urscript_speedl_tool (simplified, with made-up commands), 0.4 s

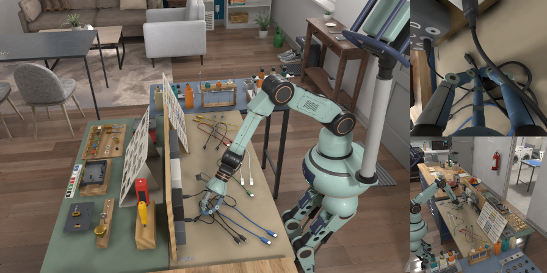R -22 1088 1020, -47 69 -54, 45 72 52, 1, tips 0 -8 148, 9 4 147, -7 3 147. Base. Camera 1965, -1 57 82, 100 2 0

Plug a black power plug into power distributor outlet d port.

speedl(in_tool([0.000, 0.000, 0.000, 0.00, 0.00, 0.00]), a=5)
rq_move(203)
set_thumb([0.000, -0.040, 0.005])
set_index([0.042, 0.026, 0.006])
set_middle([-0.041, 0.023, 0.009])
set_base([0.000, 0.000, 0.000])
